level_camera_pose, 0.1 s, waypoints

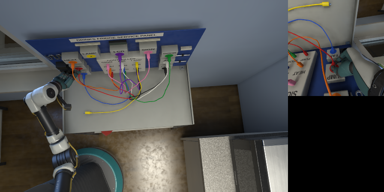R -323 1087 309, 57 26 78, -38 92 -3, 0, tips 20 39 123, 16 60 126, 7 45 62, -10 43 55, -22 42 51. Base. Camera 1270, 0 98 18, 100 0 0
R419772327557526578462592497000t500500500i500500500m500500500r500500500l500500500 B500500500

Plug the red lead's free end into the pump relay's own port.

R420771330557524578462593499000t498523489i505473488
